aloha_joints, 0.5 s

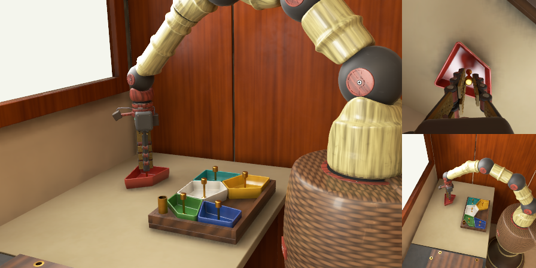R joints 39 41 28 64 0 46 127, 583 -444 60, 0 0 -100, -24 97 0, 14. Torso joints 255. Base. Camera 333 893 517, 5 -96 -26, -100 -5 -3
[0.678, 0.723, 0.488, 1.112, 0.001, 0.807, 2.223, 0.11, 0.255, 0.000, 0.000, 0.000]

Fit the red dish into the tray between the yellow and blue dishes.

[0.678, 0.679, 0.494, 1.146, 0.004, 0.815, 2.158, 0.01, 0.255, 0.000, 0.000, 0.000]
